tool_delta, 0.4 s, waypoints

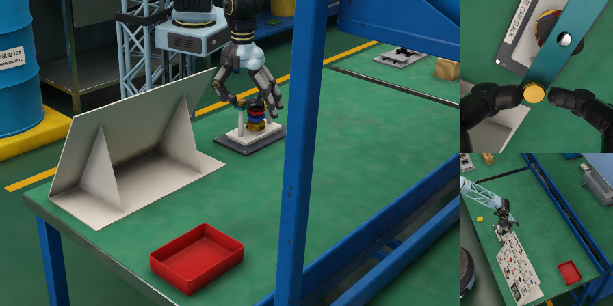R 47 663 1523, 3 100 -1, 96 -3 -29, 26, tips 0 -27 157, 30 97 175, 0 23 160, -30 95 176. Base. Camera 1640, 1 47 88, 100 -2 0

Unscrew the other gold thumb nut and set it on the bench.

R499498500500498590504t500499500i500519489m500502500r500520488 B500500500
